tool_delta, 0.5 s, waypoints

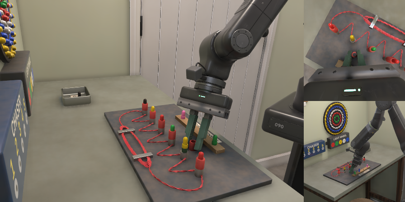R 103 289 496, -24 90 -35, -83 0 56, 16. Base. Camera 318, 1 36 93, 100 -3 0

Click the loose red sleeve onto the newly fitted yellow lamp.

R519500468500500500484
